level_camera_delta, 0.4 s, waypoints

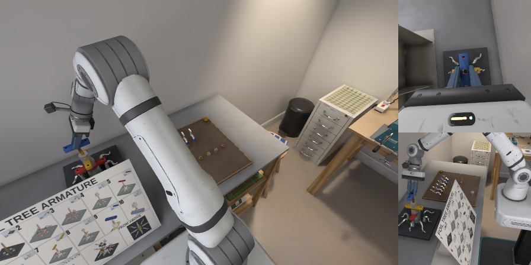R -467 552 472, -42 86 -28, -55 0 84, 22. Base. Camera 781, 0 72 69, 100 0 0

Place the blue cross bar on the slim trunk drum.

R500527500500500500494 B500500500
